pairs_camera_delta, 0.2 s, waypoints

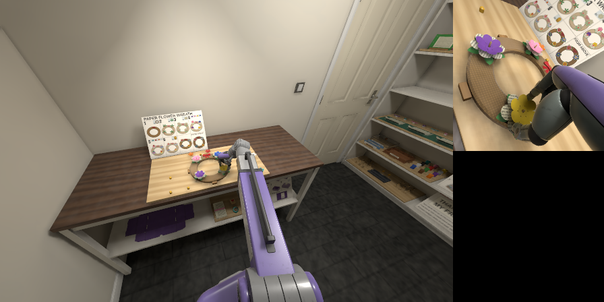R -19 100 939, -1 80 60, -77 -39 50, 25, tips 14 14 122, 14 73 123, 6 35 84, -8 31 76, -18 32 68. Base. Camera 735, 0 -78 -62

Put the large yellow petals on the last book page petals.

position x=+0 y=+1 z=+1 grip=+1 thumb thumb_x=+0 thumb_y=+0 thumb_z=+0 index index_x=+0 index_y=+0 index_z=+0 middle middle_x=+0 middle_y=+0 middle_z=+1 ring ring_x=+0 ring_y=+0 ring_z=-1 little little_x=+1 little_y=+0 little_z=+0 | base forward=+0 left=+0 turn_left=+0.0
